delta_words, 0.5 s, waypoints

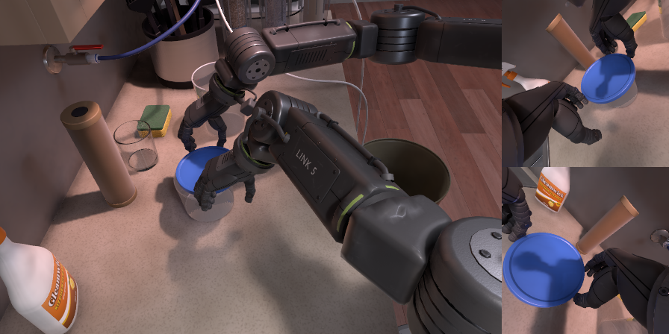R -118 484 529, 1 100 0, -100 1 -6, 41, tips 9 15 104, 16 71 105, 3 68 105, -10 71 102, -23 73 92. L -69 482 398, 1 100 -1, 99 -1 -15, 50, tips 13 -8 104, 17 -71 105, 3 -70 105, -10 -71 102, -23 -73 92. Camera 1506, -5 72 69, 100 7 0

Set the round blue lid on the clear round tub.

R left 13 down 7 away 2 tipleft 1 open 5t503495500i501499500m500501500r500501500l500500500 L left 12 down 8 away 5 cw 1 open 3t500500500i503495500m500499501r500500500l500500500
